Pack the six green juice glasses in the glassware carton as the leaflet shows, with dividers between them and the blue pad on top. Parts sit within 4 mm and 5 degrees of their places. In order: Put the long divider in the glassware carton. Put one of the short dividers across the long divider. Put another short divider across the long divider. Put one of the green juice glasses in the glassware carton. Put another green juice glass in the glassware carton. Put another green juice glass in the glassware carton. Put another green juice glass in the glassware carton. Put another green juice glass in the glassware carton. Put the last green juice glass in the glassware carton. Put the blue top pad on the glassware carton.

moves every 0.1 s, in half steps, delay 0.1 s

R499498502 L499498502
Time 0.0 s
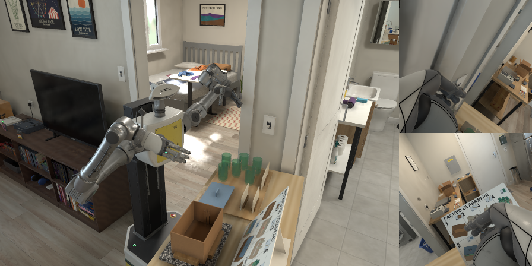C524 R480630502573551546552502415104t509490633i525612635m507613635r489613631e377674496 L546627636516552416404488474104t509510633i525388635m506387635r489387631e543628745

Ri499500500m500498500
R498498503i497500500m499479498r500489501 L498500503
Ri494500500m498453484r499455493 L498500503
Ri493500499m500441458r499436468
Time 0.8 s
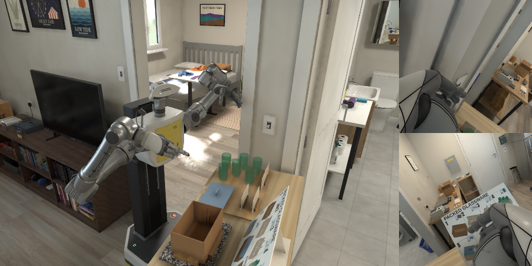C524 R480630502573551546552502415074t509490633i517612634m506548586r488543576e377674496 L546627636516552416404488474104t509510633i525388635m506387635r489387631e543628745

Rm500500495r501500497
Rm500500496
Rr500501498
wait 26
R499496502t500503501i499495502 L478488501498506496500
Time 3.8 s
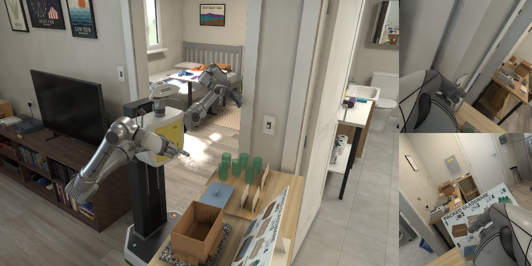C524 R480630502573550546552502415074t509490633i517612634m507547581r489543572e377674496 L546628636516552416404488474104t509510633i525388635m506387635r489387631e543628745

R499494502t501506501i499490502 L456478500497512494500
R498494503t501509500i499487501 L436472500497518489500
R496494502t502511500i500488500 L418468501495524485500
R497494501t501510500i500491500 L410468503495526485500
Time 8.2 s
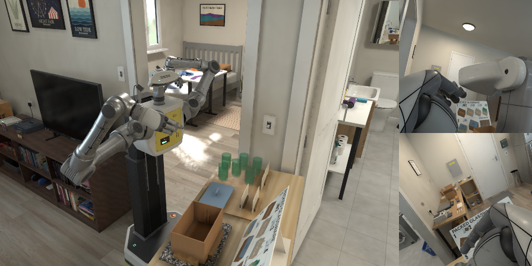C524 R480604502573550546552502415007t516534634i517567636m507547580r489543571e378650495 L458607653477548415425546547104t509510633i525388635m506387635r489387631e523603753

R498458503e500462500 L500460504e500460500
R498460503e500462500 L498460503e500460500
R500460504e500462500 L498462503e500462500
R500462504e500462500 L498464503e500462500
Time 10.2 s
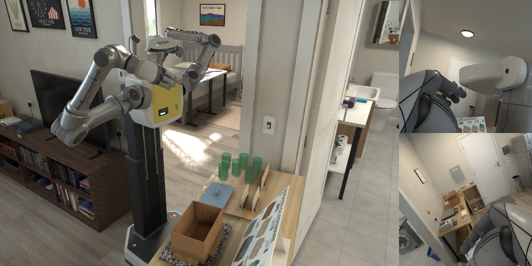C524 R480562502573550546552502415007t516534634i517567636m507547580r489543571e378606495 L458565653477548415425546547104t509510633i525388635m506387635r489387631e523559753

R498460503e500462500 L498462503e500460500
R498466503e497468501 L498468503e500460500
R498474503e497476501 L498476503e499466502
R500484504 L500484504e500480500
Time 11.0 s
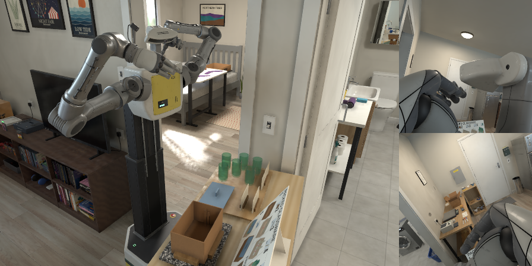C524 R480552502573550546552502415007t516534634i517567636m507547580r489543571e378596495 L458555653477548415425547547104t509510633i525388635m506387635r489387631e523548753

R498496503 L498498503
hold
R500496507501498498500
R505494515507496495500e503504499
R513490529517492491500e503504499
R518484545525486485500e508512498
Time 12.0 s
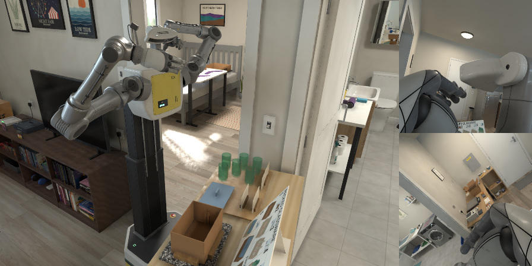C524 R485546516570522568566517426007t516534634i517567636m507547580r489543571e380599494 L458555653477548415425547547104t509510633i525388635m506387635r489387631e523548753

R502432557595464476500e525542496
R498426536609462480500e527546497
R497426505622460485500e531550499
R504436470636458493500e530554501
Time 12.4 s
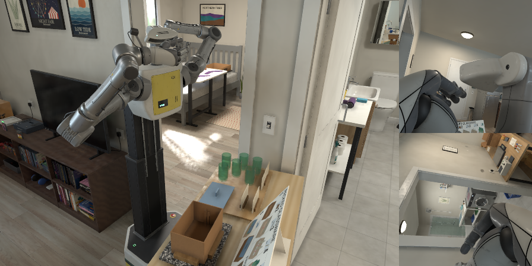C524 R486531527553469579583539460007t516534634i517567636m507547580r489543571e385607494 L458555653477548415425547547104t509510633i525388635m506387635r489387631e523548753

R519458432646456504500e533556503
R538494402652456512500e534558506
R563538384658456522500
R588590384660458530500
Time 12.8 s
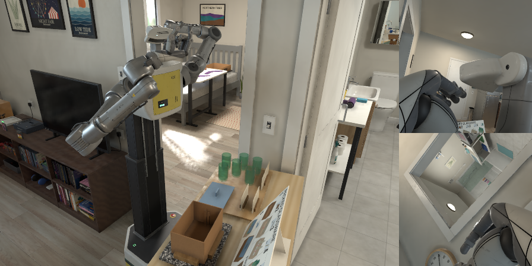C524 R490518512537408512582538544007t516534634i517567636m507547581r489543571e391617494 L458555653477548415425547547104t509510633i525388635m506387635r489387631e523548753

R607642403660460539500e535556511
R618692436659464548500e531556514
R615730481651470558500e529548514
R590738520636478565500e522532510
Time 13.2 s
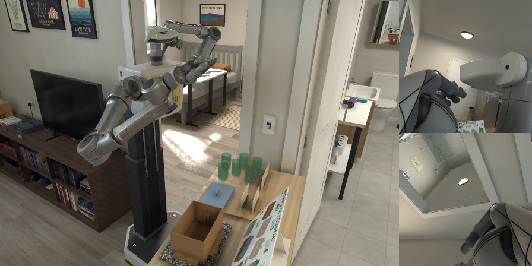C524 R513549487567460437559477578007t516534634i517567636m507547581r489543571e399629497 L458555653477548415425547547104t509510633i525388635m506387635r489387631e523548753

R561726542616488572500e519514504
R548706558603492574500e538504499
R554686582596492570500e571514502
R557660609588490567500e597520508
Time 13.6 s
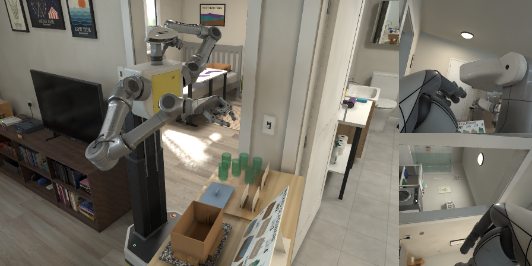C524 R530603495569553451572449547007t516534634i517567636m507547581r489543571e405635499 L458555654477548415425547547104t509510633i525388635m506387635r489387631e523548754

R548630629575486566500e601518512
R529602633561484563500e595512516
R509574623546486557500e582508518
R496552606533486547500e569504517
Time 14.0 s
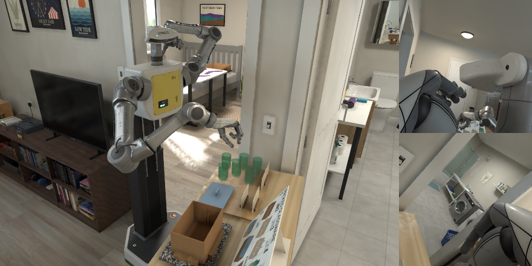C524 R539635522533594500590468529007t516534634i517567636m507547581r489543571e426640502 L459555653477548415425546547104t509510633i525388635m506387635r489387631e523548753

R490536585525488537500e552502514
R489522558516492528500e540500511
R493510535509494517500
R496504514
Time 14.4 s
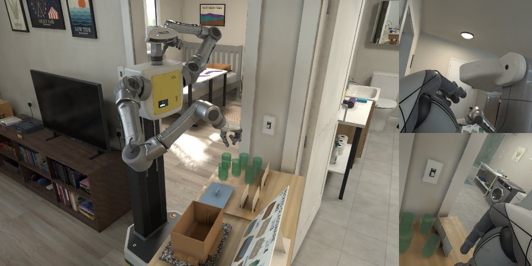C524 R537645543503598520594490533007t516534634i517567636m507547581r489543571e437641505 L458555654477548415425547547104t509510633i525388635m506387635r489387631e523548754

R496500502501498503500
hold
hold
hold
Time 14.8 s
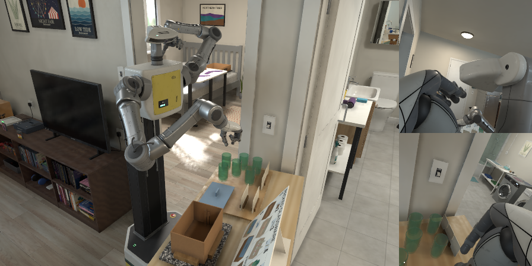C524 R536646545499598522594493535007t516534634i517567636m507547581r489543571e439641505 L459555654477548415425546547104t509510633i525388635m506387635r489387631e523548754

hold
R497498501
R496496500
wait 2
R513502510501506498500
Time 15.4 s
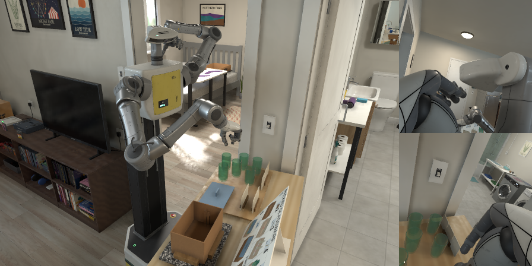C524 R536645544499598522594493535007t516534634i517567636m507547581r489543571e439640505 L459555654477548415425547547104t509510633i525388635m506387635r489387631e523548754

R532508521501514498500
R552526535499520497500
R565544543499526497500
R572556547499530497500
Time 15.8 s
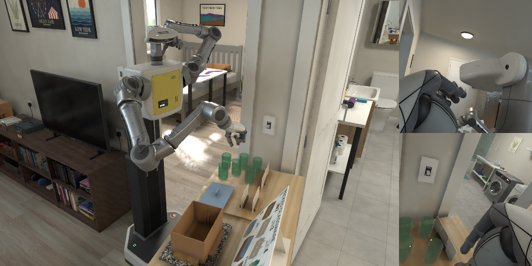C524 R545650550503597522597492524007t516534634i517567636m507547581r489543571e444643509 L458555654477548415425547547104t509510633i525388635m506387635r489387631e523548754

R574562548499530495500
R571564548499530495500
R570566547499532495500
R568568546499532495500
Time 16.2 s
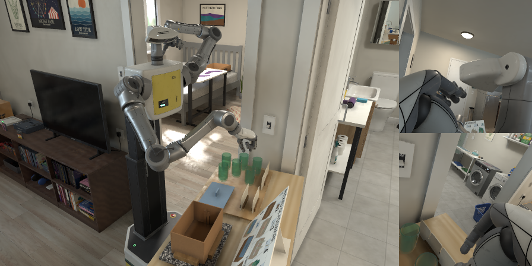C524 R560662558508597521599491504007t516534634i517567636m507547581r489543571e455652521 L459555654477548415425546547104t509510633i525388635m506387635r489387631e523548754

R568570546499532495500
R569570545499532495500e541518561
R567572544499532495500e543498541
R564572542499530495500e542502555
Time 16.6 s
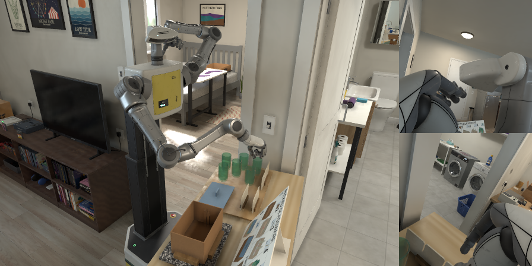C524 R576677568515597518597489481007t516534634i517567636m507547581r489543571e464659537 L459555654477548415425547547104t509510633i525388635m506387635r489387631e523548753

R559572539499528495500e538514578
R545560531499524495500e530516573
R526544522499518495500
R510524510
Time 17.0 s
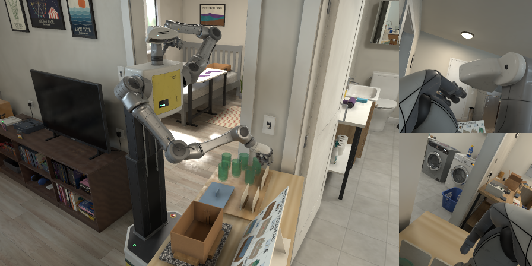C524 R590693576521597514591486460007t516534634i517567636m507547581r489543571e473660550 L459555654477548415425547547104t509510633i525388635m506387635r489387631e523547754

hold
hold
hold
R498518499500502500500
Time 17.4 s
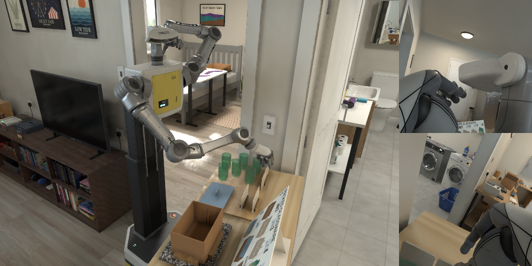C524 R591695577522597513590485458007t516534634i517567636m507547581r489543571e473661554 L458555654477548415425547547104t509510633i525388635m506387635r489387631e523547754

R497536501t500502500i500498500
R497538501t501505500i501494500
R497532501
R496520500t501505500i501494500
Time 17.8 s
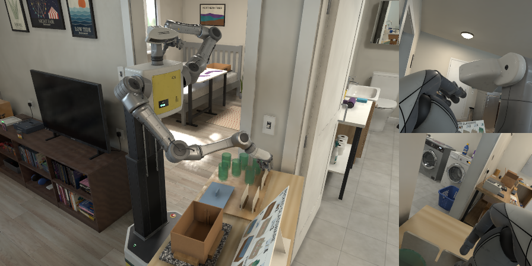C524 R591702577522597513589485457004t516536634i517565636m507547580r489543571e472663556 L459555654477548415425546547104t509510633i525388635m506387635r489387631e523548754

Rt500504500i500494500
R497498498t500504500i500494500
Rt500504500
Rt500501500
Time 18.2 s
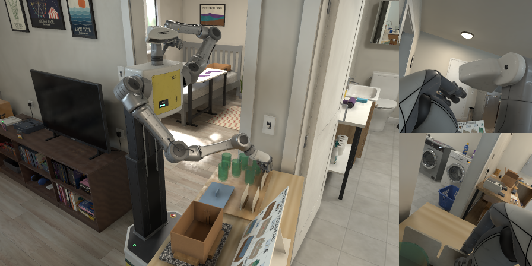C524 R591704577522597513589485457000t517541634i517558636m507547580r489543571e472664556 L459555654477548415425547547104t509510633i525388635m506387635r489387631e523548754

Rt501512496i502486495m500500498r500500499
Rt503524489i505474488m500500496r500500497
Rt504531484i507467482
R497494501t504530485m500500497r500500497
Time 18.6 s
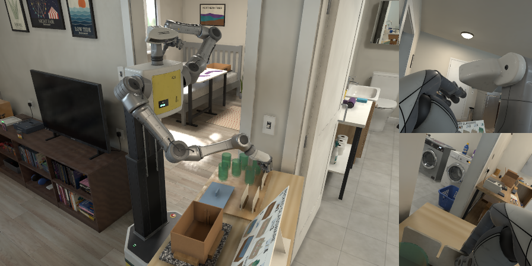C524 R591704577522597513589485457000t517543634i518556636m507547578r489544569e472664556 L459555654477548415425546547104t509510633i525388635m506387635r489387631e523548754

R497476501t504531485m500500497r500500497
R495452497t503531485i506469483m500500497r500500497
R488430489500498500500t504531485m500500497r500500497e503482467
R477420475502496501500t503531485m500500497r500501497
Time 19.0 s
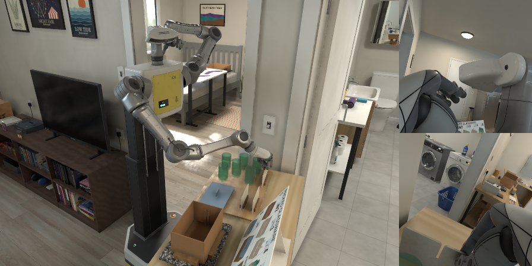C524 R591697576522597513589485457000t517543634i518555635m507547574r489544566e472663555 L459555654477548415425546547104t509510633i525388635m506387635r489387631e523548754

R462424457502494501500t504531485m500500497r500501497
R449432440500494500500t504531485m500500497r500501497e470482425
R439444430499494502500t504531485m500500497e459480416
R435454425501494503500t504531485m500501497r500501498e450482423
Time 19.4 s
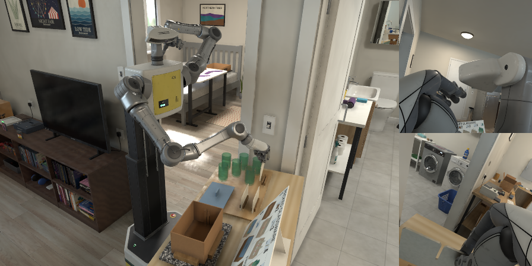C524 R582682566522597514591485461000t517543634i518555635m507547570r489545562e468660542 L459555654477548415425547547104t509510633i525388635m506387635r489387631e523548754

R433464424502494501500t504531485e443488430
R434470422500494500500t504531485r500502499e437488433
R432474421500494500500t504531485
R431478420501494503500t504531485
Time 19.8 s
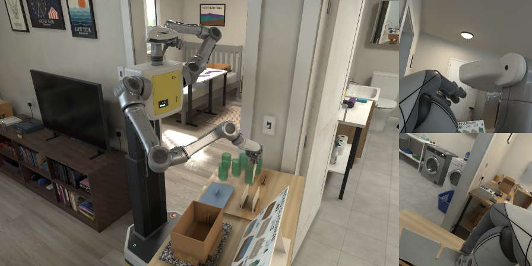C524 R569675550522597514592484465000t517543634i518555635m507548568r489546560e455657526 L459555654477548415425547547104t509510633i525388635m506387635r489387631e523548754

R430482418501494503500t504531485
R430484418502494501500t504531485
R429488419500494500500t504531485
R429488419500494500500t504531485
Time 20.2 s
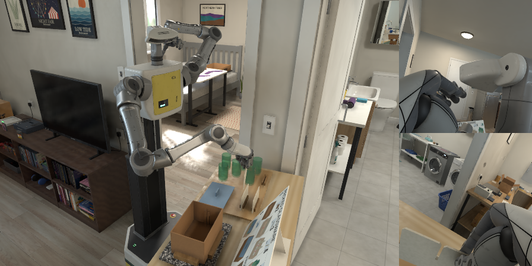C524 R554671532521597516594485469000t517543634i518555635m507548568r489547560e439654514 L459555654477548415425546547104t509510633i525388635m506387635r489387631e523548753

R429490419502494501500t504531485e419462456
R430492418502494501500t504531485e420458458
R432494419500494500500t504531485e421460466
R431496420500496500500t504531485
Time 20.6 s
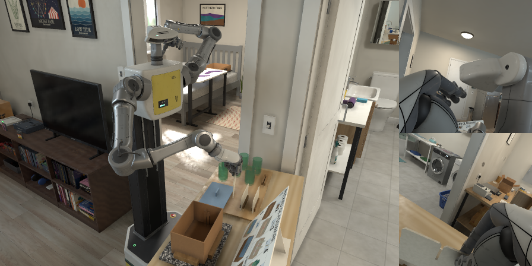C524 R539669514520597517595485473000t517543634i518555635m507548568r489547560e421646505 L458555654477548415425547547104t509510633i525388635m506387635r489387631e523548753

R431496420500496500500t504531485
R431498420500494500500t504531485
R431500420500494500500t504531485
R431502420499496502500t504531485
